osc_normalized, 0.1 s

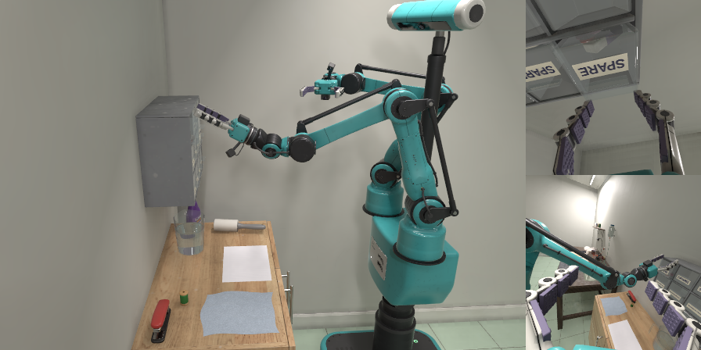R 343 -108 1401, 38 92 -7, 92 -38 -2, 116. L 758 86 1382, 88 0 47, 0 100 -1, 77. Camera 652 1391 1620, -7 -94 -33, -100 7 0

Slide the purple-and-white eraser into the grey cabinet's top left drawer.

[0.000, 0.000, 0.000, 0.000, 0.000, 0.000, -1.00, 0.000, 0.000, 0.000, 0.000, 0.000, 0.000, -0.32]
